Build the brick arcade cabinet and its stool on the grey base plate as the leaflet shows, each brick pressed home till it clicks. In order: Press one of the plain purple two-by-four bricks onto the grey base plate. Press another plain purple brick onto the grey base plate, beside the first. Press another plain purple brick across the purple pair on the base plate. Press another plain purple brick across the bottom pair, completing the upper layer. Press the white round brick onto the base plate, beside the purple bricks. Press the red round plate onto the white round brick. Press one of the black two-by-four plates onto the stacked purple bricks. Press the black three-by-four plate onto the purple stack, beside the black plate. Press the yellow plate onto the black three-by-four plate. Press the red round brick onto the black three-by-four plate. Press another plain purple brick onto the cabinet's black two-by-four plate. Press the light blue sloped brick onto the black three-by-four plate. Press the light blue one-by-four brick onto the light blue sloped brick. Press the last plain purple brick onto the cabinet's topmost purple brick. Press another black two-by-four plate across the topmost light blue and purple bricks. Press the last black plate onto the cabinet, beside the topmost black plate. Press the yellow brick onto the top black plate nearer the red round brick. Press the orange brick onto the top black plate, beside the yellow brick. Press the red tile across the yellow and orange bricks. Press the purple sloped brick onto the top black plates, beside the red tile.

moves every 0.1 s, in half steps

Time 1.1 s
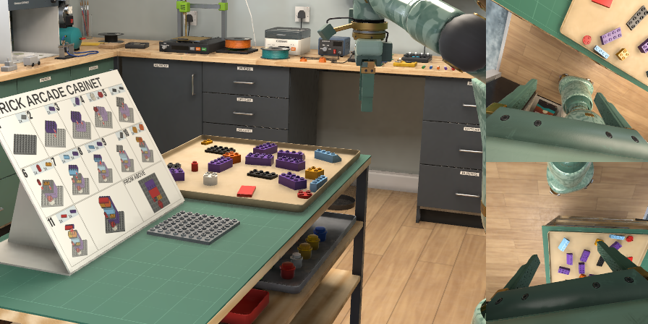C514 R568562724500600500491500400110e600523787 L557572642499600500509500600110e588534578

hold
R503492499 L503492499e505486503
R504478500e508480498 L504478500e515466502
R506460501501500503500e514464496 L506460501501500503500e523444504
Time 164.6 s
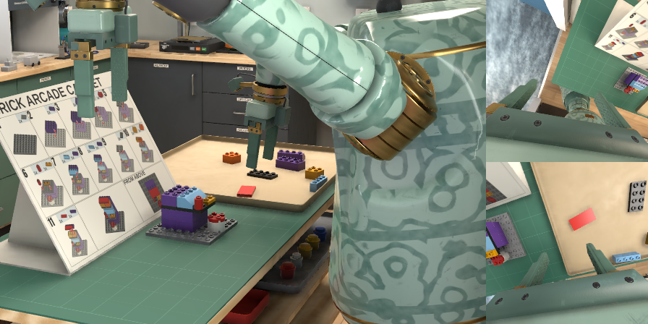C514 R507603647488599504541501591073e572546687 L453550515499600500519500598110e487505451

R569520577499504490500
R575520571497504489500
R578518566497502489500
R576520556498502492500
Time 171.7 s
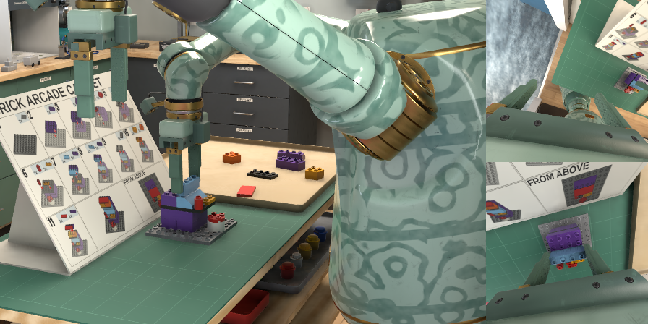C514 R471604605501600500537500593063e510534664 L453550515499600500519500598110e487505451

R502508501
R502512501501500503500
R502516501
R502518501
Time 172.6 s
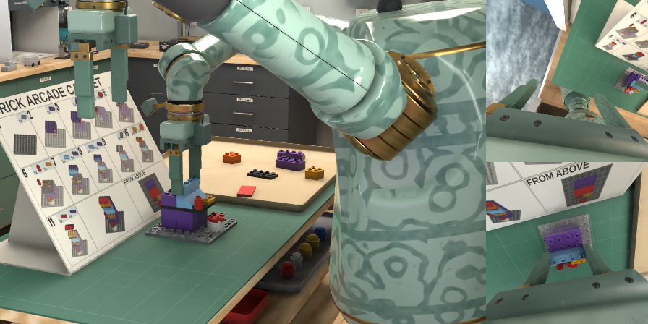C514 R471605605500600500537500593063e510534664 L453551515499600500519500598110e487505451

hold
hold
hold
R502506501498500499500
R502510501
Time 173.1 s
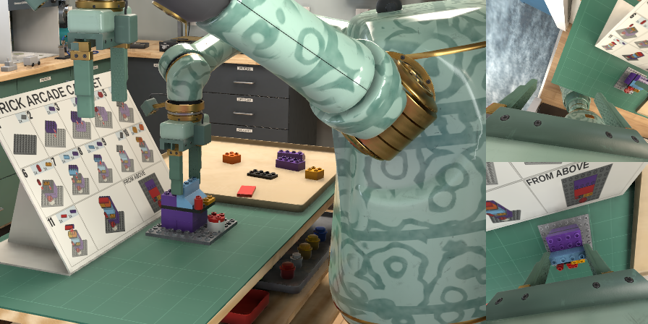C514 R471605605501600499537501593063e510534665 L453550515499600500519500598110e487505451

R502516501
R502520501
R502522501
R502520501
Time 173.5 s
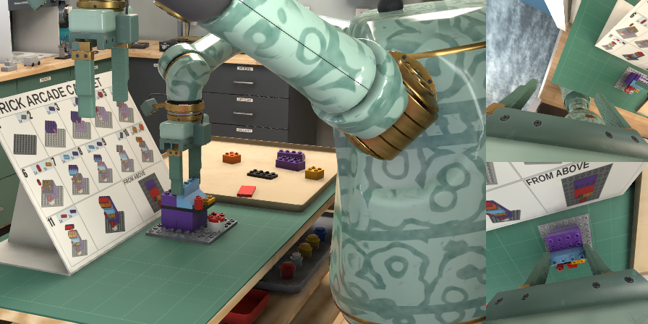C514 R471605605501600499537500593063e510535664 L453550515499600500519500598110e487505451

R502512501
R502504501
R502502501
hold
hold
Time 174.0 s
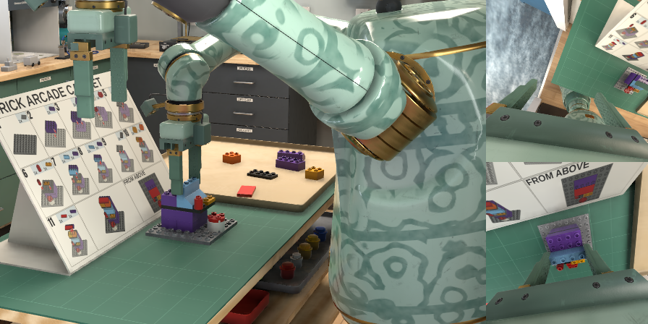C514 R471605605501600499537500593063e510535665 L453550515499600500519500598110e487505451

hold
R502502501500500500510
R502502501500500500508
hold
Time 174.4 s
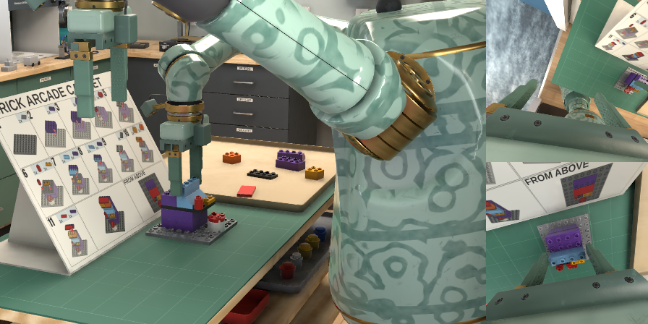C514 R472605605501600499537500593071e510535665 L452550515499600500519500598110e487505451

hold
R501496498
R501486498
R502472501
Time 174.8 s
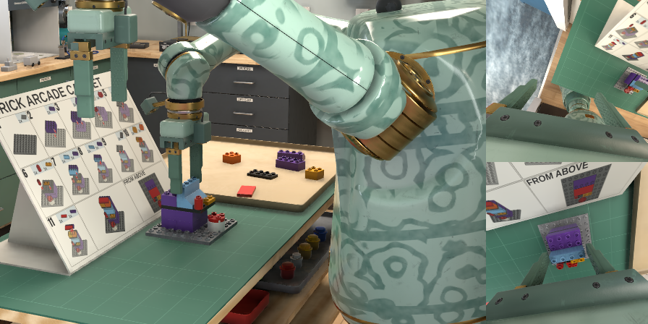C514 R472604605501600499537500593071e510534665 L452550515499600500519500598110e487505451

R507460511500498500500
R517454526500492500500
R533464556498482499500
R546480580498472499507e578486557
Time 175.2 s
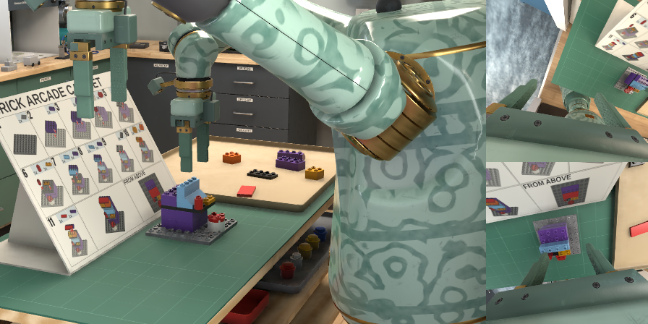C514 R476596614501600499528501596071e517530670 L452550515499600500519500598110e487505451

R554492591500466500500e591494559
R556498592500466500500e597502551
R556502592500466500500
R555506594501466498500
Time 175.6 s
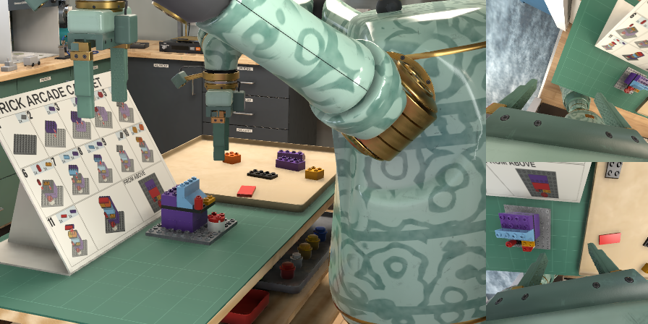C514 R488595633500600498503502600078e538530681 L453550515499600500519500598110e487505451

R550512593503466499500
R549516595503466499500
R549518595500466500500
R549520595500466500500
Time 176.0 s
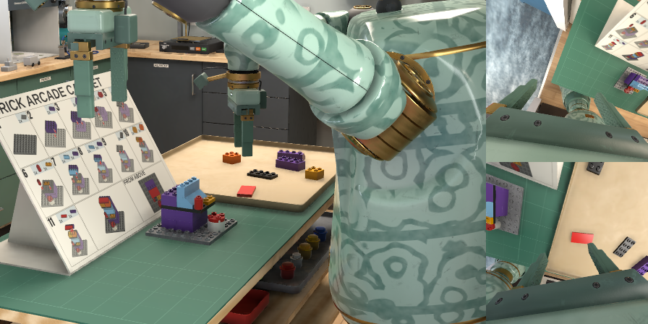C514 R498599653500600498478502598078e560538687 L452550515499600500519500598110e487505451

R548520597503466499500
R545520598503466499500
R544518597503466499500
R544518599503466499500
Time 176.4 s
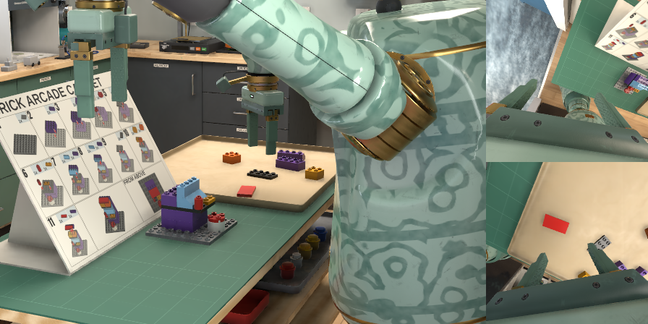C514 R508603674500600499454501589078e578549686 L453550515499600500519500598110e487505451

R544518599503466499500
R542520600503466499500
R542520600503466499500
R540520599503466499500
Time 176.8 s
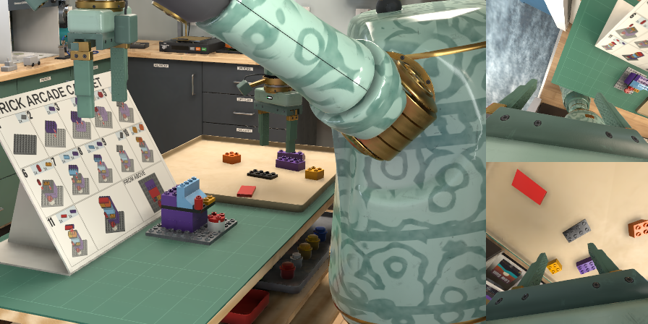C514 R517607694500600499433501575078e588553684 L453550515499600500519500598110e487505451

R537520593502470501500e517504494
R534520582502474501500e509506496
R527520566503478499500e504506498
R521522551503482499500
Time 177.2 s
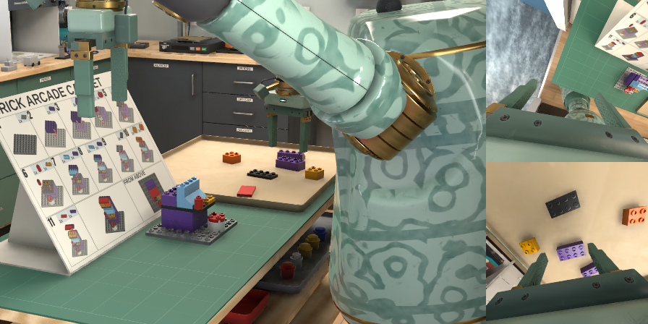C514 R523611710500600499421500561078e590554683 L453550515499600500519500598110e487505451

R513522533
R507518520503496499500
hold
R502502501500500500500
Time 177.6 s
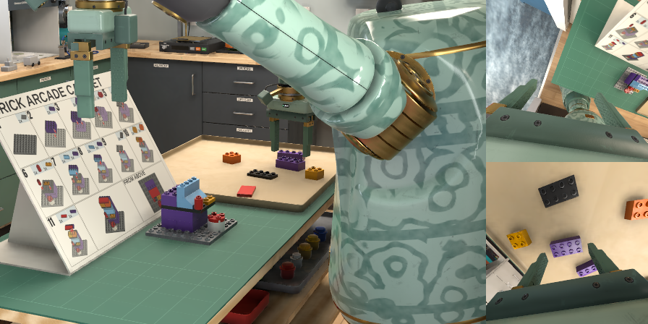C514 R524614714500600500419500558078e590553683 L453550515499600500519500598110e487505451

hold
hold
R502508501
R501516498
R501524498
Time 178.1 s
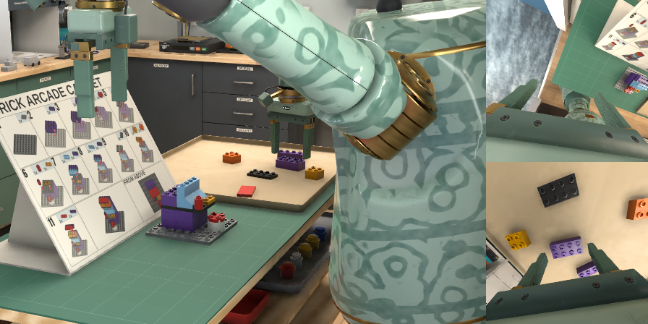C514 R525616714500600500419500559078e590554683 L453550515499600500519500598110e487505451

R501526498
R500522500
R500516500
R500510500
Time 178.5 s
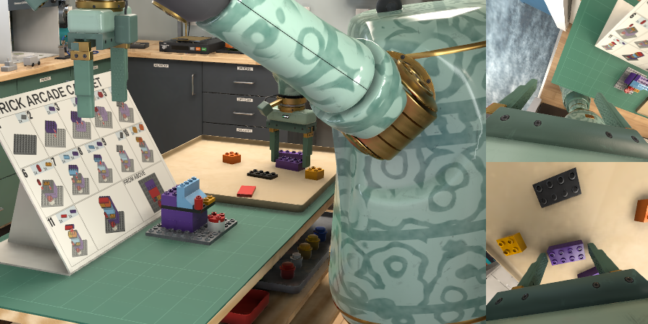C514 R524621714500600500419500558078e589554683 L453550515499600500519500598110e487505451

hold
hold
R503500499500500500460
R503500499500500500460
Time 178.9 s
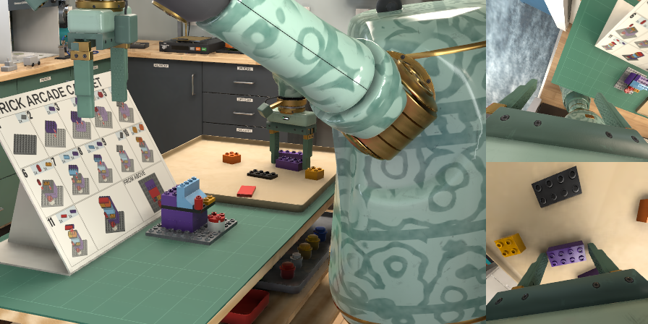C514 R525622714500600500419500559072e589554683 L453550515499600500519500598110e487505451

R500500500500500500460
R500498500500500500490
R500496500500500500490
R500490500500500500490
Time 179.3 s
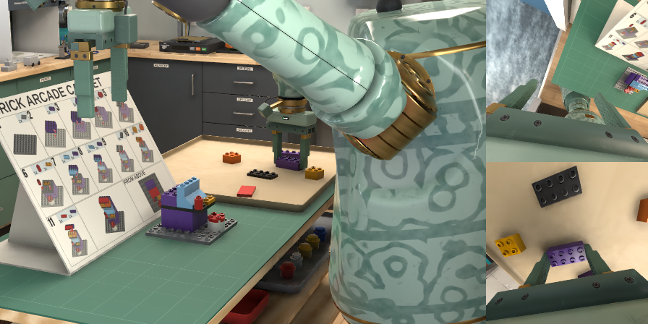C514 R525622714500600500419500559063e589554683 L452550515499600500519500598110e487505451

R500478500
R501462498
R501454498
R500468500
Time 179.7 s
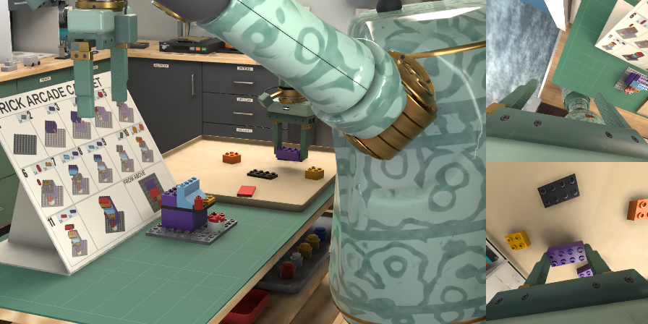C514 R525615714500600500419500559063e590553683 L453550515499600500519500598110e487505451

hold
hold
hold
R498490492e501510498
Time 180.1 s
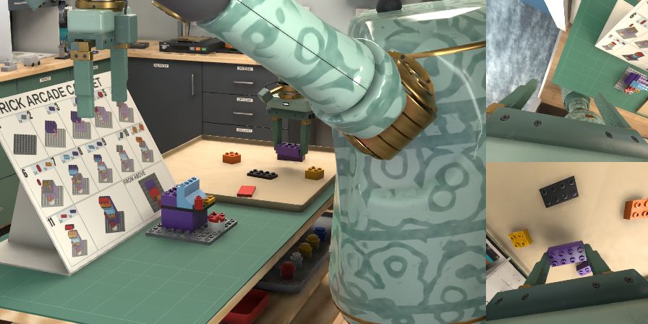C514 R525614714500600500419500559063e590552683 L452550515499600500519500598110e487505451

R494480483499496502500e503504499
R487476467500486500500e503498499
R482476451500478500500e500498500
R474476437500470500500
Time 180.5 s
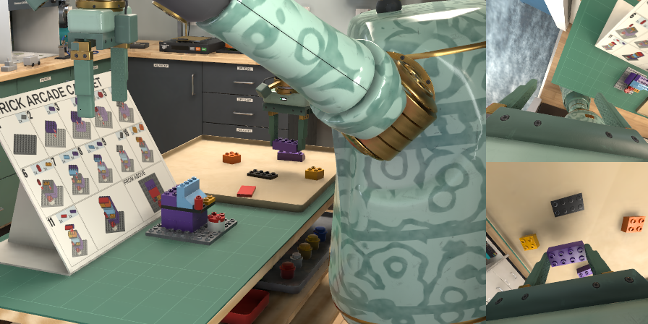C514 R522609707500600500414500551063e590553683 L453550515499600500519500598110e487505451

R470478427498466499500
R467482421498464499500
R467484421497462501500
R467484421497462501500
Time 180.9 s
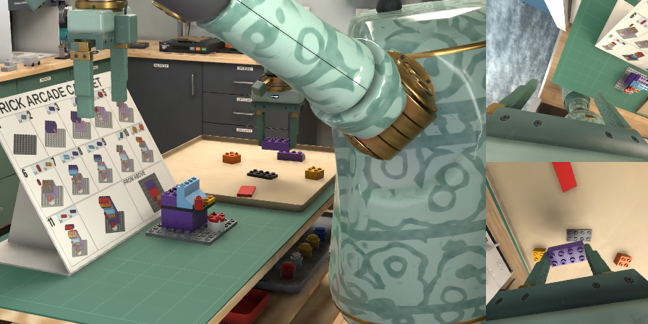C514 R515605691500600500404500527063e587551684 L452550515499600500519500598110e487505451

R467482421499464502500
R464484422499464502500
R464484422498462499500
R463484423498462499500
